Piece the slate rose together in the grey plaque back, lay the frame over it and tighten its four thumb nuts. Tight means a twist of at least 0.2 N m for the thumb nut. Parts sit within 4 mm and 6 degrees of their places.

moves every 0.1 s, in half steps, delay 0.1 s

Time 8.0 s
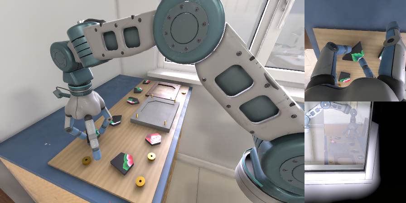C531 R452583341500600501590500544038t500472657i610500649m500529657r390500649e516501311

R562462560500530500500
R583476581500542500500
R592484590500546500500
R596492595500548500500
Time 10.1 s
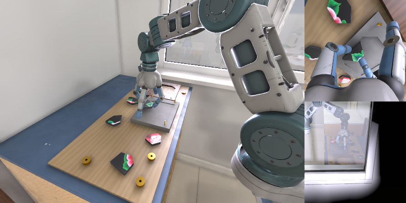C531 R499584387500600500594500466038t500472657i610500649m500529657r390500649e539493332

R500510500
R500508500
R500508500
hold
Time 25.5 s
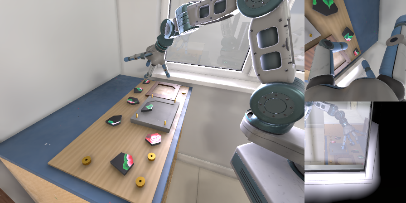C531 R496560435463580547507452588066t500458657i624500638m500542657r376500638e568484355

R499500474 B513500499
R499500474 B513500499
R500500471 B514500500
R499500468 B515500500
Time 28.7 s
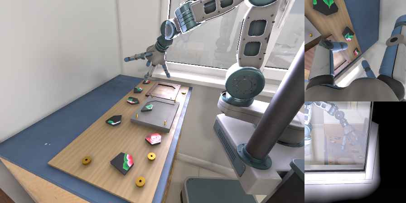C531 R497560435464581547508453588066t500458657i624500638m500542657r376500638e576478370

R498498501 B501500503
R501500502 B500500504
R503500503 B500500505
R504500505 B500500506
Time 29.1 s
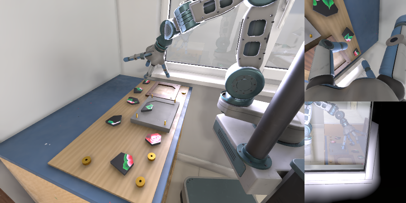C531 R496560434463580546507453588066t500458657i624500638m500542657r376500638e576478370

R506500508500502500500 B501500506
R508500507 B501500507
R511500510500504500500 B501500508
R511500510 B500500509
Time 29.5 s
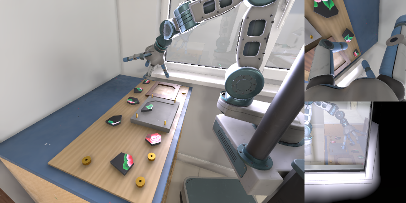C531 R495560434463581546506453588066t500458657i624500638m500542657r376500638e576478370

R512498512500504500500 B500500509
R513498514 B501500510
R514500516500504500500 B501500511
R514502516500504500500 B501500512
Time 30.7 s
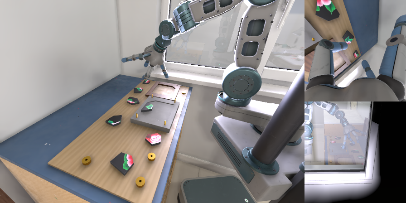C531 R494560432462580546506453588066t500458657i624500638m500542657r376500638e575478369

R525500526500506500500 B501500519
R526500528500508500500 B501500519
R527500531500508500500 B502500519
R529500531500508500500 B502500520
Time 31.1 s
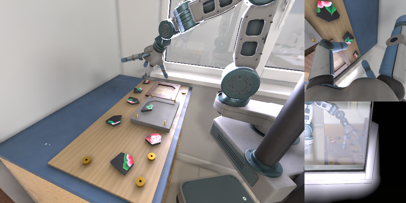C531 R494560431462580546505453588066t500458657i624500638m500542657r376500638e575478368

R529500531500508500500 B502500521
R529498531500510500500 B501500521
R530498532499510498500 B501500521
R532500536499508498500 B502500522
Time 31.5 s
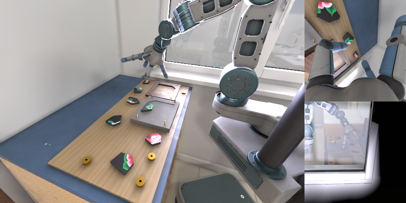C531 R493560431462581545505453588066t500458657i624500638m500542657r376500638e574477367

R532500536500508500500 B502500523
R532500536500510500500 B502500523
R534500535500510500500 B502500523
R534500537500510500500 B502500523
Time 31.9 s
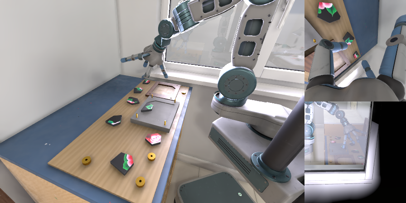C531 R493560430462581545504453588066t500458657i624500638m500542657r376500638e574477367

R535500539500510500500 B502500524
R534500537502510499500 B502500524
R535500539502510499500 B502500525
R535500539500510500500 B502500524
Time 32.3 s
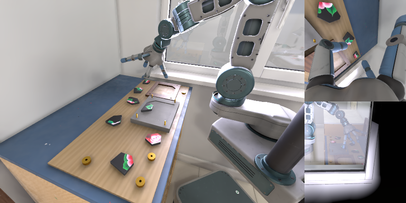C531 R493560430462581545504452588066t500458657i624500638m500542657r376500638e573477366

R536500541500510500500 B502500525
R536500541500510500500 B502500525
R535500539500510500500 B502500525
R538500540500512500500 B502500525
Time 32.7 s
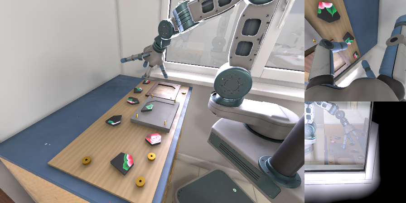C531 R493560430462581545504453588066t500458657i624500638m500542657r376500638e573477366

R539500542500512500500 B502500525
R536498541500510500500e505500502 B502500525
R536500541500510500500 B502500525
R536500541500510500500 B502500525
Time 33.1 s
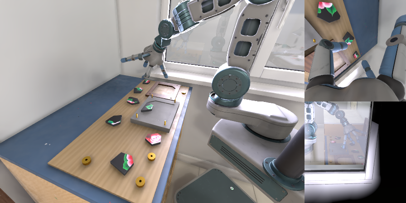C531 R493560430462581545504453588066t500458657i624500638m500542657r376500638e572477364

R539500542500512500500 B502500525
R539500542500512500500 B502500525
R536500541500510500500 B502500525
R536498541502510499500 B502500525
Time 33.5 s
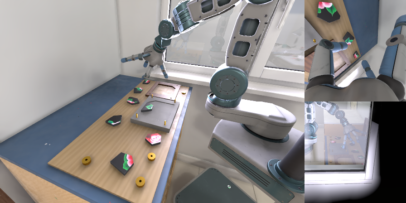C531 R493560431462581545505453588066t500458657i624500638m500542657r376500638e572477363

R536498541502510499500 B502500525
R538500540500510500500 B502500525
R538502540500512500500 B502500524
R536500541500512500500 B502500523
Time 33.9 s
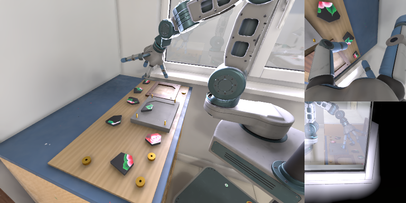C531 R494560431462580546505452588066t500458657i624500638m500542657r376500638e571477362

R535500539500510500500 B502500523
R536500541500510500500 B502500523
R535500539500510500500 B501500523
R533498538500510500500 B501500522
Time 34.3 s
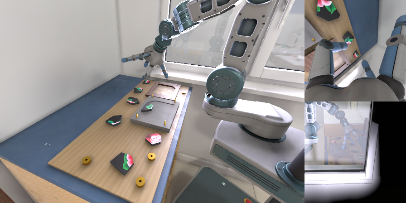C531 R494560432462580546505453588066t500458657i624500638m500542657r376500638e570477361

R534498535500510500500 B502500522
R533500538500510500500 B502500521
R532502536499508498500 B502500521
R533500533500508500500 B502500520
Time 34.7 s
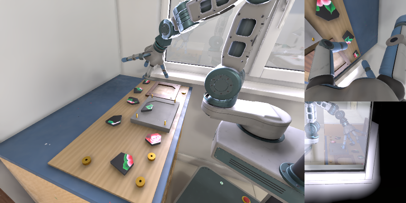C531 R494560432462581546505453588066t500458657i624500638m500542657r376500638e569478360

R531500534500510500500 B501500520
R530500532500510500500 B501500519
R529500531500508500500 B502500519
R530500532500508500500 B502500518
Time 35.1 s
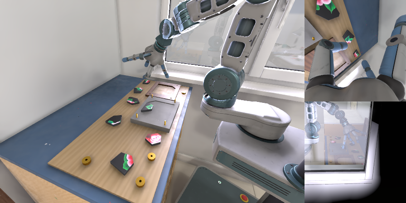C531 R495560432462581546506453588066t500458657i624500638m500542657r376500638e569478360

R527500531500508500500 B501500518
R527498530502508499500 B501500517
R526500528502508499500 B501500516
R524500529500508500500 B501500515
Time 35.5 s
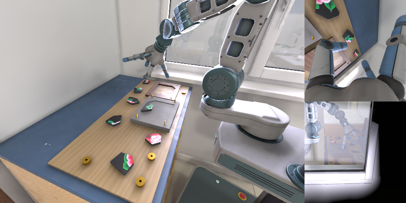C531 R495560433463580546506452588066t500458657i624500638m500542657r376500638e568478359

R526498528500506500500 B501500514
R523498527500506500500 B502500514
R522500523500506500500 B501500513
R519502522500506500500 B501500513
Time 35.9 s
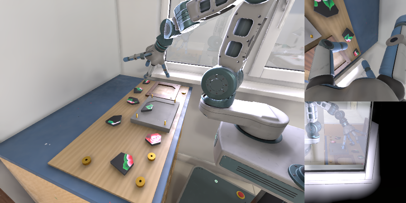C531 R496560434463580546507453588066t500458657i624500638m500542657r376500638e568478358

R521500521500506500500 B501500512
R518500520500506500500 B501500511
R517500519500506500500 B501500509
R519500518 B501500509
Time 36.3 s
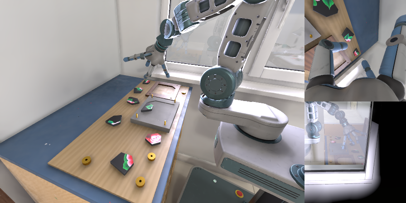C531 R496560434463580547508453588066t500458657i624500638m500542657r376500638e567478358

R516500517500504500500 B500500508
R514500516500504500500 B500500508
R512500512500504500500 B501500507
R510500513 B501500506
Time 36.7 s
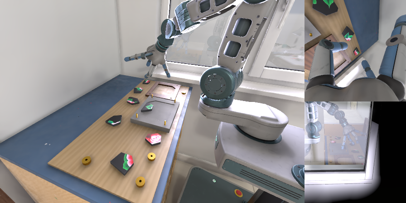C531 R497560435463580547508453588066t500458657i624500638m500542657r376500638e567478358

R509500511500504500500 B500500504
R509500509 B500500503
R506500508 B500500503
R505500506499502498500
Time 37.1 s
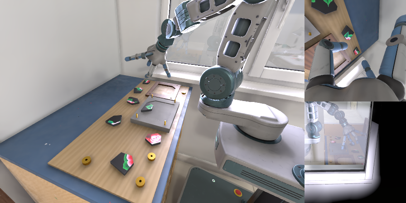C531 R497560436464580547509453588066t500458657i624500638m500542657r376500638e567478358

R504500505 B500500501
R503500503
hold
R503500503
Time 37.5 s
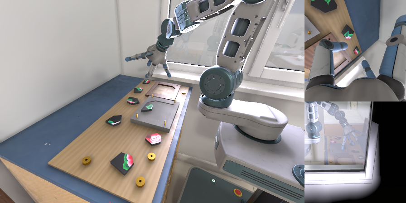C531 R498560436464581547509453588066t500458657i624500638m500542657r376500638e567478358

hold
R501500502
hold
hold
R486514504487500491500
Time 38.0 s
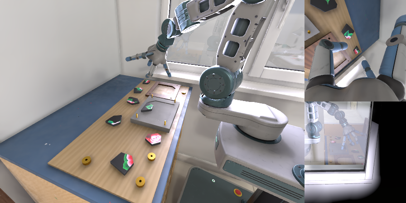C531 R498560437464581547509453588066t500458657i624500638m500542657r376500638e567478358

R469532510473500479500
R448554517456500467500
R437570520447498460500
R438580519450498461500e382558642
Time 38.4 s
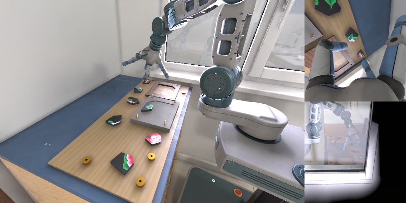C531 R491568438480594526502474596066t500458657i624500638m500543657r376500638e548480379

R452584515459498468500
R471568509473500479500
R486546502488500492500
R496522500
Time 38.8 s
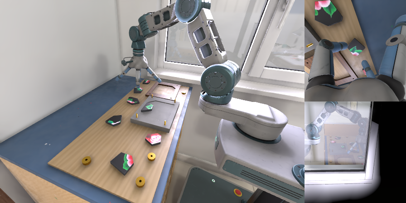C531 R483583440500600501499499600066t500458657i624500638m500543657r376500638e534491395

hold
hold
R500500500
hold
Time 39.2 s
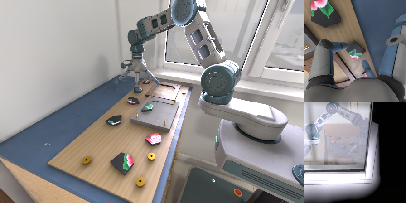C531 R483586440500600500499500600066t500458657i624500638m500543657r376500638e533493396

R500502500
R500506500
R500510500
R500510500
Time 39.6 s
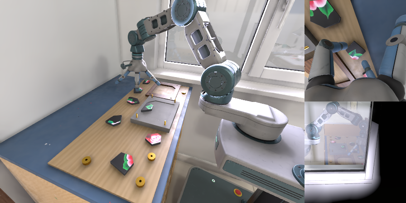C531 R483587440500600500499500600066t500458657i624500638m500543657r376500638e533493397

R500510500
R500510500
R500510500
R500510500
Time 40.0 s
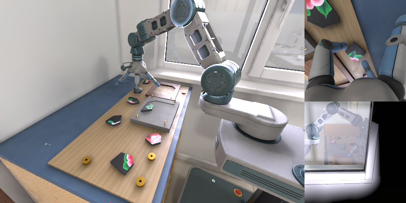C531 R483589440500600500499500600066t500458657i624500638m500543657r376500638e532493397

R500510500
R500510500
R500508500
R500508500
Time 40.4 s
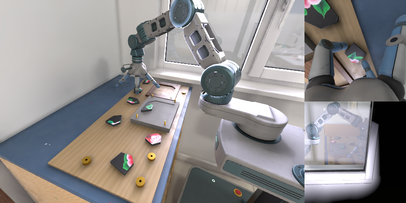C531 R483591440500600500499500600066t500458657i624500638m500543657r376500638e531494398

R500506500
hold
Rt500499501
hold
Rt500500501
R500502500t500511500m500489500
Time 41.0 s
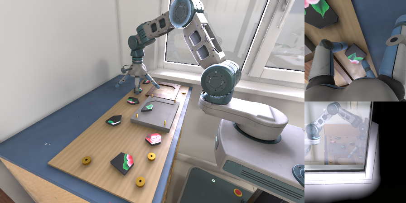C531 R483592440500600500498500600066t500458657i624500638m500542657r376500638e531494398

R500504500498498501500
Rt500503499m500499500
Rt500504499i498500502m500495499r502500502
R501504502503502501500i496500504m500496499r504500504
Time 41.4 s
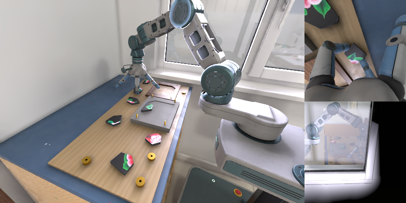C531 R483592440500600499497501600052t500463657i624500639m500535657r376500639e531494398

Rt500505499i494500505m500497499r506500505
Ri495500504r505500504
R499504503500500500500i496500503m500496499r504500503
Ri494500504r506500504
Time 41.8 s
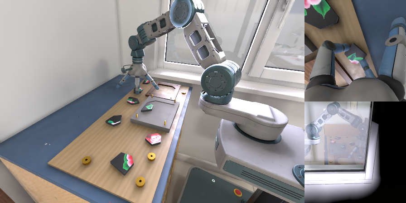C531 R483592440499600500498500600052t500464657i618500644m500535657r382500644e532494398

Ri494500504r506500504
R501496502i494500504r506500504
R501484502
R501466497500498500500
